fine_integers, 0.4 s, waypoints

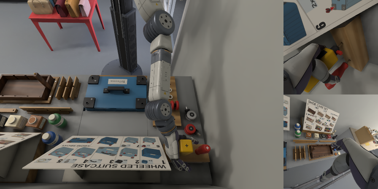R 446 68 466, 0 0 -100, 100 0 0, 96, tips 15 -12 123, 21 106 124, 4 106 125, -13 107 122, -28 104 102. L 442 866 137, -39 84 -37, -87 -20 45, 78, tips 15 -1 124, 21 -93 125, 4 -93 125, -13 -94 122, -28 -95 107. Base. Camera 618 762 723, -38 -30 -87, -63 78 1
44596,6798,46561,22211,22214,0,9600,1493,-1202,12307,2112,10563,12425,394,10632,12533,-1255,10667,12163,-2815,10435,10223,44161,86604,13685,-15964,17267,15088,7781,1466,-52,12406,2071,-9342,12513,407,-9324,12542,-1270,-9388,12172,-2776,-9525,10693,0,0,0

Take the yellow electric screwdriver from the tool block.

44606,6773,46556,22214,22215,0,9600,1492,-1200,12307,2112,10562,12425,393,10631,12533,-1256,10666,12164,-2816,10434,10224,44141,86608,13725,-15955,17270,15086,3915,1829,-2863,12509,2270,-7877,12665,307,-7966,12744,-1419,-7678,12273,-3126,-8172,11115,8,-18,1
